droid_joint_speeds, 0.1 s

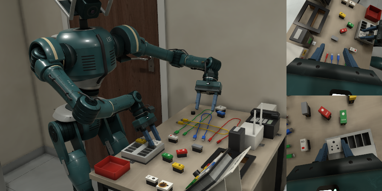R joints 62 3 -105 103 -152 86 99, 357 81 49, 50 9 -86, 18 -98 1, 43. L joints 33 62 -34 97 -83 71 -52, 477 287 170, 20 -57 -79, -94 -34 0, 60. Torso joints 418. Base. Camera 1262 -824 691, -69 65 -32, 70 71 -6

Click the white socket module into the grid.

[0.00, 0.00, 0.02, -0.01, 0.03, -0.01, -0.01, 0.52, 0.00, 0.00, 0.00, -0.01, 0.00, 0.00, 0.00, 0.45, 0.001, 0.000, 0.000, 0.00]
